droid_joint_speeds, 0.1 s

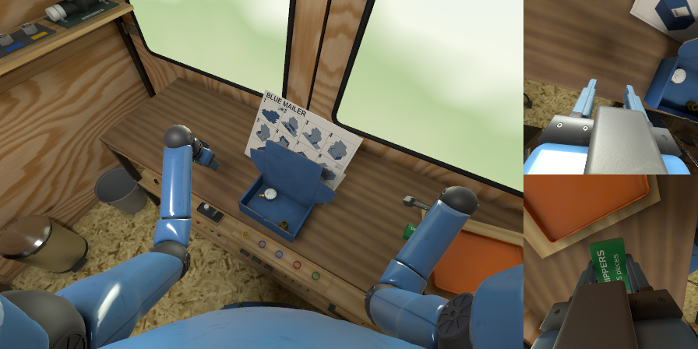R joints 43 9 100 -8 -108 78, 364 -518 106, -7 -11 -99, -84 54 0, 51. L joints 1 21 93 9 -95 -24, 618 194 164, 31 -15 -94, -42 -91 0, 50. Torso joints 706. Base. Head 0 56. Camera 102 -1 860, 56 0 -83, 0 -100 0

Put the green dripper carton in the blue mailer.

[-0.60, -0.45, 0.64, 0.05, -0.07, -1.05, 0.59, 0.00, 0.00, 0.01, 0.00, 0.00, 0.00, 0.46, 0.000, 0.000, 0.000, 0.00, 0.00, 0.00]
